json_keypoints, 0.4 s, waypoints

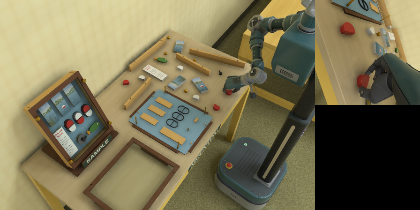R 289 39 21, 21 -27 -94, 81 59 1, 17, tips 15 24 124, 15 69 125, 6 43 71, -10 40 63, -21 39 56. Base. Camera -159 1197 1326, 41 -48 -77, -76 -65 0
{"arm": {"points": [264.5, 72.0, 133.6, 274.2, 28.5, 20.6, 304.4, 50.4, 20.9], "thumb": [14.9, 24.0, 124.1], "index": [15.2, 69.2, 125.3], "middle": [6.2, 43.3, 70.6], "ring": [-9.5, 39.9, 63.0], "little": [-20.7, 39.3, 56.4]}, "base": [0.0, 0.0, 0.000]}

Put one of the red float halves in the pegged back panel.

{"arm": {"points": [265.7, 78.1, 159.3, 282.4, 39.5, 46.4, 300.0, 53.0, 46.6], "thumb": [16.9, 41.6, 120.1], "index": [17.1, 52.5, 121.2], "middle": [6.2, 43.4, 65.5], "ring": [-9.4, 39.9, 58.1], "little": [-20.7, 39.9, 52.9]}}
